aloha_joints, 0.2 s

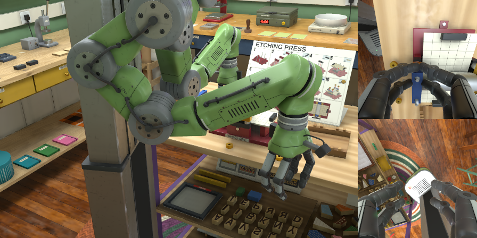R joints -1 -56 85 86 114 155 -114, 344 -192 196, 0 0 -100, -65 -76 0, 48, tips 18 -32 146, 18 32 147, -18 32 146, -18 -32 147. L joints 68 -55 58 107 128 143 -53, 170 384 129, 5 -2 -100, 34 94 0, 0, tips 19 9 141, 18 -3 140, -18 -15 146, -18 15 146. Torso joints 822. Base. Camera 278 -943 715, -20 88 -43, 98 20 -4
[1.193, -0.955, 1.012, 1.865, 2.229, 2.488, -0.925, 0.00, 0.019, 0.009, 0.141, 0.018, -0.003, 0.140, -0.018, -0.015, 0.146, -0.018, 0.015, 0.146, -0.025, -0.985, 1.492, 1.507, 1.986, 2.704, -1.989, 0.38, 0.018, -0.032, 0.146, 0.018, 0.032, 0.147, -0.018, 0.032, 0.146, -0.018, -0.032, 0.147, 0.822, 0.000, 0.000, 0.000]

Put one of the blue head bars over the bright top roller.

[1.204, -0.957, 1.007, 1.872, 2.241, 2.482, -0.930, 0.15, 0.019, 0.020, 0.145, 0.018, -0.018, 0.146, -0.018, -0.012, 0.145, -0.018, 0.012, 0.145, -0.025, -0.985, 1.491, 1.508, 1.986, 2.704, -1.989, 0.38, 0.018, -0.032, 0.146, 0.018, 0.032, 0.147, -0.018, 0.032, 0.146, -0.018, -0.032, 0.147, 0.822, 0.000, 0.000, 0.000]
